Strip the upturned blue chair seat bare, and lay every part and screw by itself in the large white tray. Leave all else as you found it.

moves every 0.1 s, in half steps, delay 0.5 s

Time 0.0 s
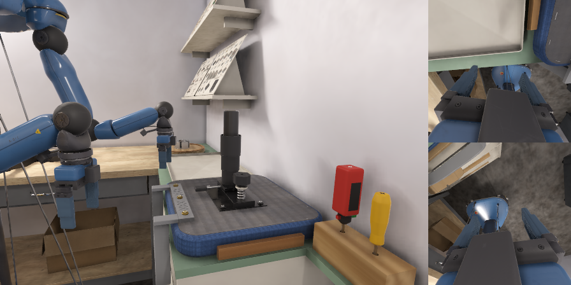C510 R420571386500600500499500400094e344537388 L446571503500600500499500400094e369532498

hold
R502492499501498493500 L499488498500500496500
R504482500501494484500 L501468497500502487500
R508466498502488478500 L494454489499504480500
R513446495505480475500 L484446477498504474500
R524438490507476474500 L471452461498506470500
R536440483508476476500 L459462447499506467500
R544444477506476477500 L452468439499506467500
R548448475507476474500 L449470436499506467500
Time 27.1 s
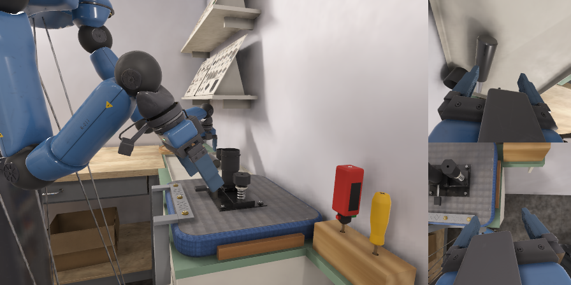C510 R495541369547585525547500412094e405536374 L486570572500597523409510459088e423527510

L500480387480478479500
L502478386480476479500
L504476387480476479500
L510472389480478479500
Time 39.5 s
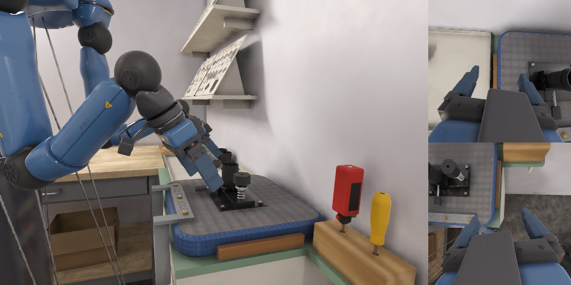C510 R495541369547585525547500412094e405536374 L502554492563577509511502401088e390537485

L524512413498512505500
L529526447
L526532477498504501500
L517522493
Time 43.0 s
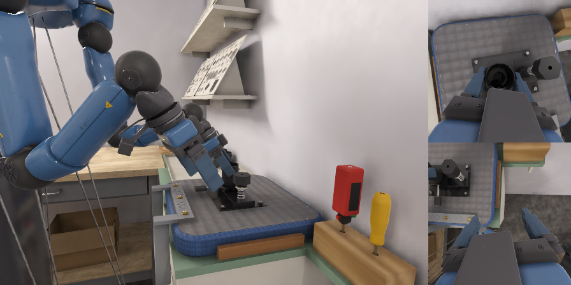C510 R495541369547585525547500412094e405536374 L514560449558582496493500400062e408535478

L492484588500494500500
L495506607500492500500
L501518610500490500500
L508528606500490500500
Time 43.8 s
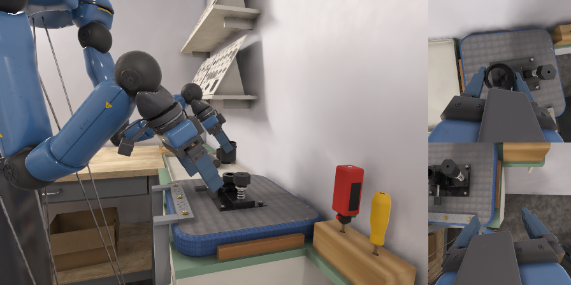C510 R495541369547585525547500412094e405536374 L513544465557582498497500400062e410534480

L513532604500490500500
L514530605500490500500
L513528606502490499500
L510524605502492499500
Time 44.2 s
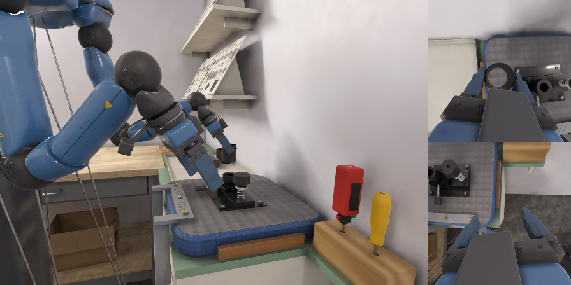C510 R495541369547585525547500412094e405536374 L516551488557582502504500400062e409535485

L510522605500492500500
L508520606500490500500
L506518607502490499500
L506518607503492501500
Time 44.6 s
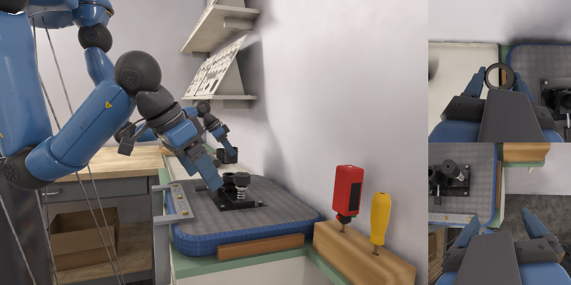C510 R495541369547585525547500412094e405536374 L519559512557582505510499401062e411534490

L506518607501492502500
L506516607500490500500
L505516601500490500500
L502518582502492499500
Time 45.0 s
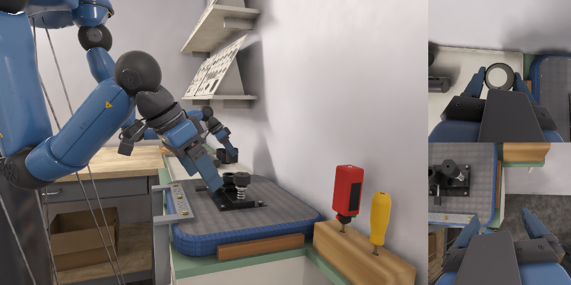C510 R495541369547585525547500412094e405536374 L521564535557582509517499401062e417532498

L502524560
L501532536500498500500
L499536516
L497540508
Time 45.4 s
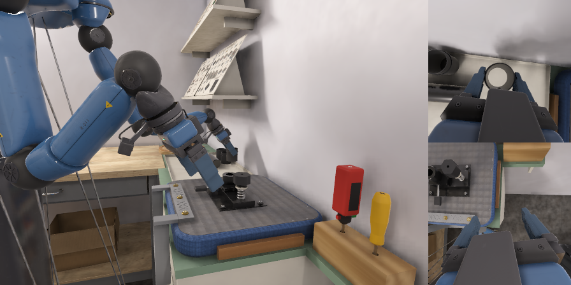C510 R495541369547585525547500412094e405536374 L523568560556582513523500403062e424527508

L498536505
L499520503
L498506501500500500513
hold
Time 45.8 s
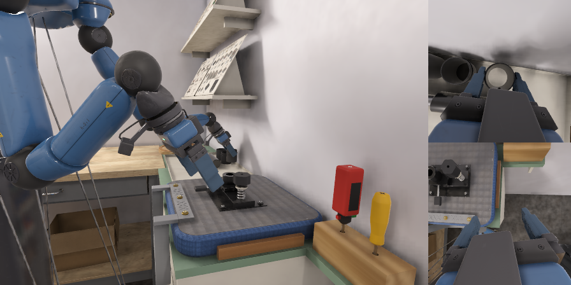C510 R495541369547585525547500412094e405536374 L524574574556582515527500404062e428522516

hold
hold
hold
hold
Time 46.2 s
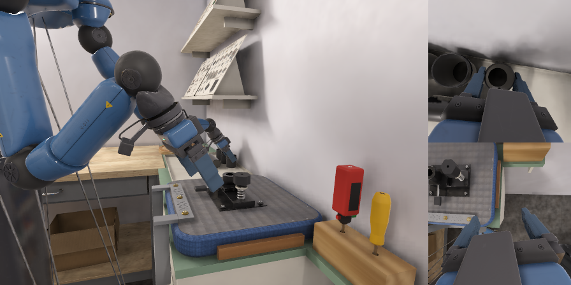C510 R495541369547585525547500412094e405536374 L523582575555582515527500404062e429521517

hold
hold
L492474497
L484446495
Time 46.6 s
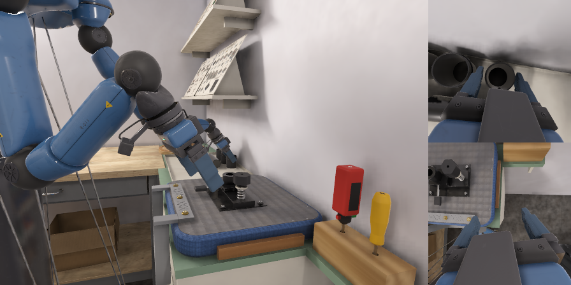C510 R495541369547585525547500412094e405536374 L523582575555582515527500404074e429521517

L475424491
L468416483501502502494
L467444463504514503500
L466480443507528505500
L467500432510536506500
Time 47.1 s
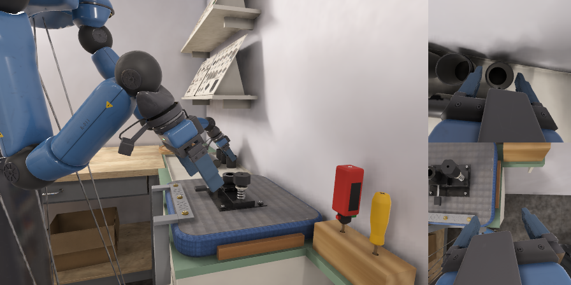C510 R495541369547585525547500412094e405536374 L522578575556582515527500404075e428522516

L467504429510536506500
L465506428510536506500
L464504426510536506500
L464504426510536506500
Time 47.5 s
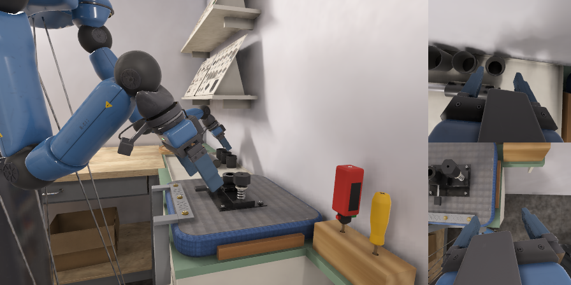C510 R495541369547585525547500412094e405536374 L515564569555582513520502402069e422526512

L467502427508536507500
L474500428508536507500
L480498427510536506500
L486496426510534506500
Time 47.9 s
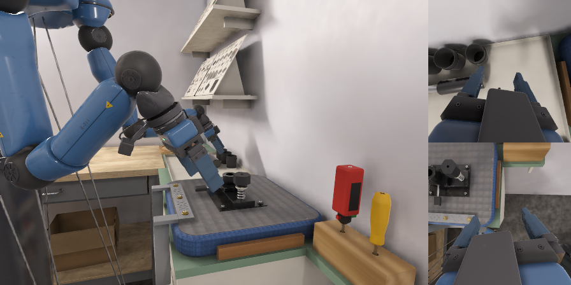C510 R495541369547585525547500412094e405536374 L507565553554584505492511401069e414531504

L491492426508534507500
L500488426508536507500
L504488426507536505500
L508486424509536504500
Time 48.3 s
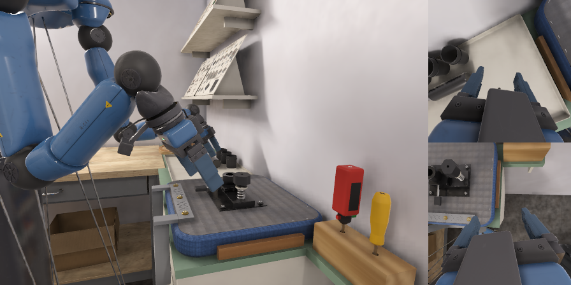C510 R495541369547585525547500412094e405536374 L501565537550586497465517408069e407534497

L508484424510536506500
L509482426510534506500
L510484425508534507500
L510484425508536507500
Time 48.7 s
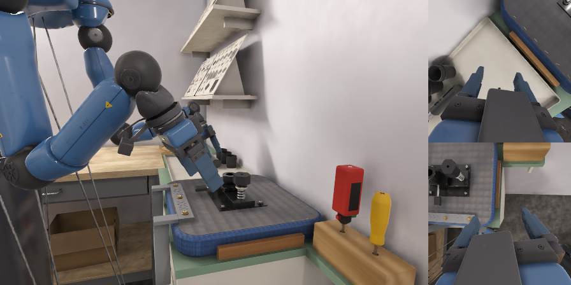C510 R495541369547585525547500412094e405536374 L499563520544589491441522422069e405535493

L510484425510536506500
L513486426510534506500
L516486426507534505500
L514486427507536505500
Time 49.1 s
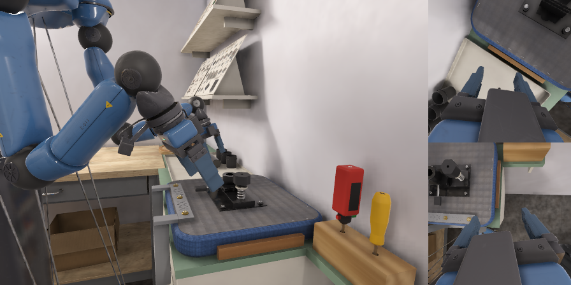C510 R495541369547585525547500412094e405536374 L501560503537592487422524443069e407535491

L514488427510536506500
L517488428510534506500
L518488427508534507500
L518488427510536506500
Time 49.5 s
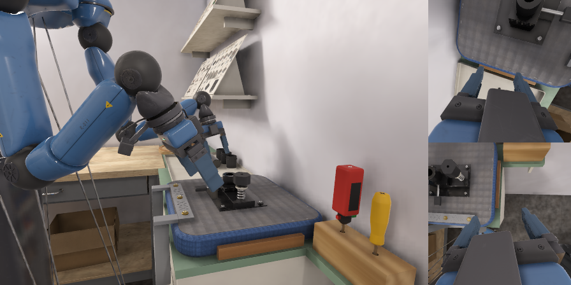C510 R495541369547585524547500412094e405536374 L504556487529595485408523468069e413534488

L518490427509536504500
L518490427509534504500
L519490429508534503500
L518494427508534503500
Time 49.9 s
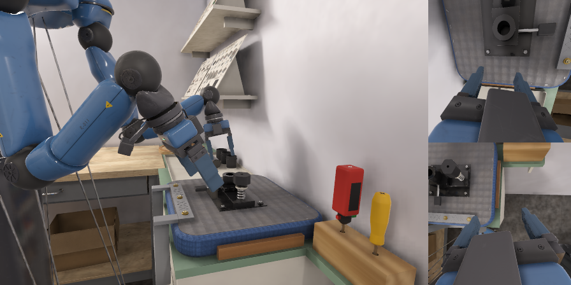C510 R495541369547585524547500412094e405536374 L507554470520597486402520496069e422531484

L517496428509534504500
L518498430511534508500
L519502432509534509500
L518502434508534507500
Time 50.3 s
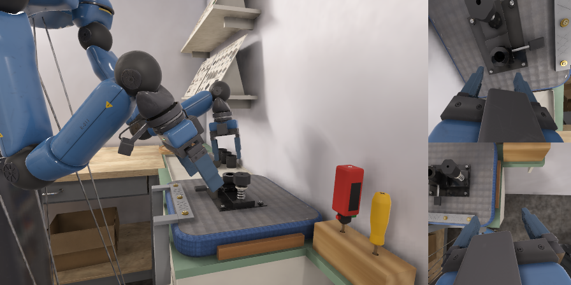C510 R495541369547585524547500412094e405536374 L512552454513599489404515524069e431526477

L516502435509532504500
L514502445508526503500
L511500460506518503500
L505500479501510502500
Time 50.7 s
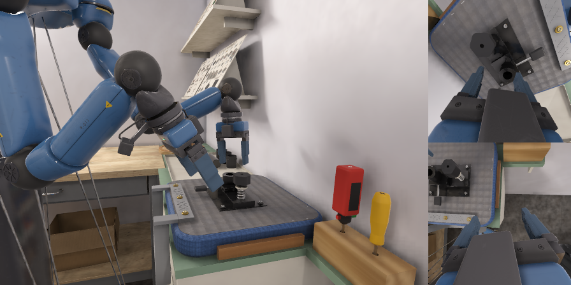C510 R495541369547585524547500412094e405536374 L516551438506600494413508549069e440520468

hold
hold
L499498503500500500500
L498502501
